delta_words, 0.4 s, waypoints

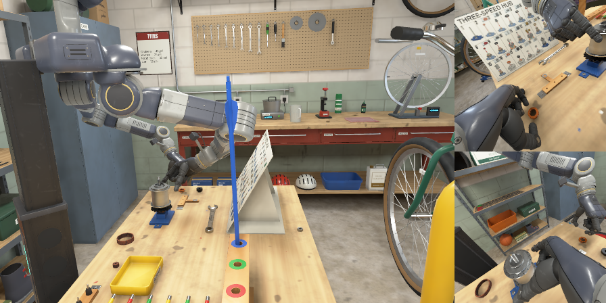R -224 408 1084, -58 65 -50, -60 7 79, 67, tips 15 -10 123, 15 100 125, 6 44 74, -10 40 66, -21 40 59. L -239 491 1342, -11 95 -29, -94 0 35, 23, tips 16 -21 107, 16 -73 108, 7 -43 74, -10 -40 66, -22 -39 60. Base. Camera 1393, -1 26 97, 100 3 0

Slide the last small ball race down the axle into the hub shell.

R left 5 down 17 near 9 tipnear 4 cw 12 tipleft 9 open 1t500500500i500504498m500500500r500500500l500500499 L right 5 down 9 away 6 ccw 2t500500500i500500500m500500500r500500500l500500500 B500500500
